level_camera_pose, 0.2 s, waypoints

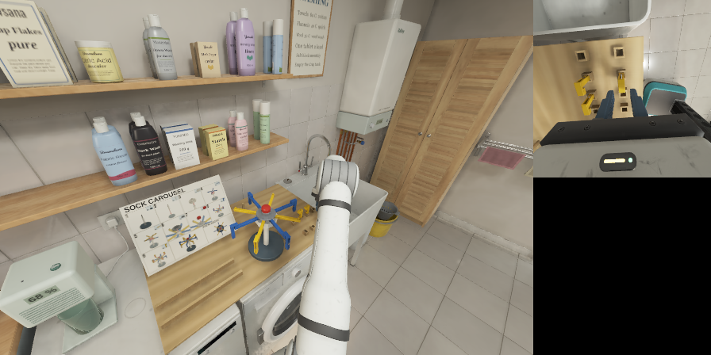R 272 650 738, 0 100 0, 62 0 -79, 28. Base. Camera 1658, 0 52 85, 100 0 0
R568662435500600500562500421028 B500500500

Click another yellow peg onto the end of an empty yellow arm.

R568666434500600500562500421028
